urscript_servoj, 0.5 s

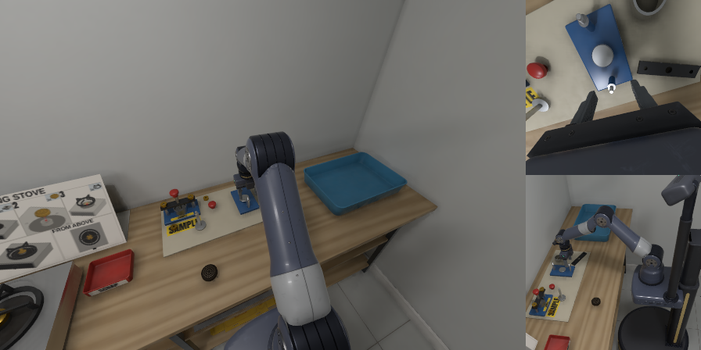R joints 7 55 63 0 61 -4, 626 -68 106, 2 -1 -100, -4 -100 1, 63. Torso joints 574. Base. Camera 19 120 759, 70 -30 -65, -39 -92 0
servoj([0.1185, 0.9597, 1.0943, -0.0042, 1.0638, -0.0725])
rq_move(108)
set_torso([0.574])
set_base([0.000, 0.000, 0.0000])

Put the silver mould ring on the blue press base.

servoj([0.2165, 1.2006, 0.6435, 0.0149, 1.2198, -0.1914])
rq_move(63)
set_base([0.000, 0.000, -0.0005])
